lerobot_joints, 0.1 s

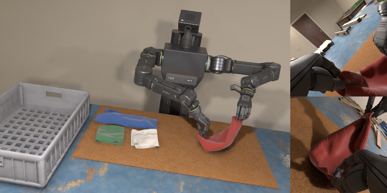R joints 86 7 -92 68 102 -52 -24, 551 121 58, 0 0 -100, 17 99 0, 0, tips 15 38 102, 17 51 104, 2 38 105, -11 40 102, -24 42 92. L joints 116 75 -113 118 66 -44 40, 539 282 162, 25 -7 -97, -93 25 -26, 0, tips 13 -39 105, 17 -54 105, 4 -51 105, -11 -46 102, -24 -48 92. Torso joints 619. Base. Camera 1856 -92 807, -91 -6 -41, -11 99 10
{"right_j1.pos": 86.4, "right_j2.pos": 6.8, "right_j3.pos": -91.7, "right_j4.pos": 67.7, "right_j5.pos": 101.6, "right_j6.pos": -52.0, "right_j7.pos": -24.3, "right_grip.pos": 0, "right_thumb_x.pos": 15.0, "right_thumb_y.pos": 38.1, "right_thumb_z.pos": 102.5, "right_index_x.pos": 17.1, "right_index_y.pos": 50.5, "right_index_z.pos": 104.1, "right_middle_x.pos": 2.2, "right_middle_y.pos": 38.1, "right_middle_z.pos": 105.2, "right_ring_x.pos": -10.5, "right_ring_y.pos": 40.0, "right_ring_z.pos": 102.4, "right_little_x.pos": -23.6, "right_little_y.pos": 41.6, "right_little_z.pos": 91.5, "left_j1.pos": 116.1, "left_j2.pos": 75.5, "left_j3.pos": -112.8, "left_j4.pos": 118.4, "left_j5.pos": 66.4, "left_j6.pos": -44.4, "left_j7.pos": 39.8, "left_grip.pos": 0, "left_thumb_x.pos": 12.8, "left_thumb_y.pos": -39.5, "left_thumb_z.pos": 104.7, "left_index_x.pos": 17.3, "left_index_y.pos": -53.6, "left_index_z.pos": 105.4, "left_middle_x.pos": 3.5, "left_middle_y.pos": -51.2, "left_middle_z.pos": 105.5, "left_ring_x.pos": -10.9, "left_ring_y.pos": -46.0, "left_ring_z.pos": 102.0, "left_little_x.pos": -23.6, "left_little_y.pos": -48.1, "left_little_z.pos": 91.9, "t1.pos": 618.7, "forward.pos": 0.0, "left.pos": 0.0, "turn_left.pos": 0.0}

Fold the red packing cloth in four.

{"right_j1.pos": 86.7, "right_j2.pos": 7.5, "right_j3.pos": -91.4, "right_j4.pos": 68.5, "right_j5.pos": 101.7, "right_j6.pos": -51.8, "right_j7.pos": -23.8, "right_grip.pos": 0, "right_thumb_x.pos": 15.4, "right_thumb_y.pos": 50.5, "right_thumb_z.pos": 96.1, "right_index_x.pos": 16.8, "right_index_y.pos": 42.4, "right_index_z.pos": 101.2, "right_middle_x.pos": 3.8, "right_middle_y.pos": 32.4, "right_middle_z.pos": 102.0, "right_ring_x.pos": -10.4, "right_ring_y.pos": 40.4, "right_ring_z.pos": 102.3, "right_little_x.pos": -23.5, "right_little_y.pos": 41.0, "right_little_z.pos": 91.5, "left_j1.pos": 115.7, "left_j2.pos": 75.3, "left_j3.pos": -113.0, "left_j4.pos": 118.3, "left_j5.pos": 65.9, "left_j6.pos": -44.0, "left_j7.pos": 40.2, "left_grip.pos": 0, "left_thumb_x.pos": 15.0, "left_thumb_y.pos": -61.3, "left_thumb_z.pos": 94.7, "left_index_x.pos": 16.9, "left_index_y.pos": -41.3, "left_index_z.pos": 101.3, "left_middle_x.pos": 3.3, "left_middle_y.pos": -44.6, "left_middle_z.pos": 103.2, "left_ring_x.pos": -10.9, "left_ring_y.pos": -45.9, "left_ring_z.pos": 102.0, "left_little_x.pos": -23.6, "left_little_y.pos": -48.1, "left_little_z.pos": 91.9, "t1.pos": 618.7, "forward.pos": 0.0, "left.pos": 0.0, "turn_left.pos": 0.0}
